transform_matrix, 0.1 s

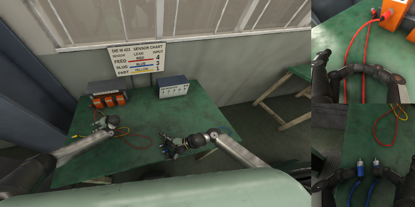R 314 -86 10, 3 73 -68, 97 14 20, 32, tips 0 -26 129, 23 103 129, 0 24 131, -23 101 131. L 574 363 6, 43 62 -65, 74 -66 -14, 0, tips 0 9 129, 23 -78 145, 0 -3 131, -23 -98 133. Base. Camera 129 -8 719, 63 -6 -77, -9 -100 0
right matrix: -0.243 0.969 0.033 0.314 0.664 0.142 0.734 -0.086 0.707 0.200 -0.678 0.010; gripper: 0.032; thumb: 0.000 -0.026 0.129; index: 0.023 0.103 0.129; middle: 0.000 0.024 0.131; ring: -0.023 0.101 0.131
left matrix: 0.516 0.741 0.429 0.574 0.423 -0.656 0.625 0.363 0.745 -0.141 -0.652 0.006; gripper: 0.000; thumb: 0.000 0.009 0.129; index: 0.023 -0.078 0.145; middle: 0.000 -0.003 0.131; ring: -0.023 -0.098 0.133
base: 0.000 0.000 0.000

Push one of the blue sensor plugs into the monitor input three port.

right thumb: 0.000 -0.026 0.130; middle: 0.000 0.023 0.131; ring: -0.023 0.104 0.128
left matrix: 0.510 0.740 0.438 0.575 0.426 -0.660 0.619 0.362 0.747 -0.129 -0.652 0.004; thumb: 0.000 -0.010 0.115; index: 0.023 -0.077 0.145; middle: 0.000 0.026 0.104; ring: -0.023 -0.092 0.138
